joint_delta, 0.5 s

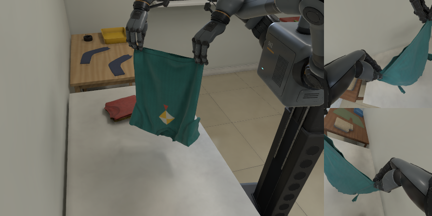R joints 114 59 -113 65 -27 61 128, 651 -109 1285, 0 -1 -100, 44 90 -1, 0, tips 15 39 124, 24 51 125, 6 48 125, -13 48 121. L joints 140 57 -97 129 106 -92 129, 437 35 1292, 1 0 -100, -79 -62 0, 0, tips 16 -41 125, 24 -54 126, 6 -51 126, -13 -48 121. Torso joints 754. Base. Camera 658 857 1671, -8 -81 -58, -100 9 2

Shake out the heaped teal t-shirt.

R497506501502500501495500t504522491i499486494m500494497r500500500 L500494502498502500503500t503475490i499515494m500510495r500499500 B500500500
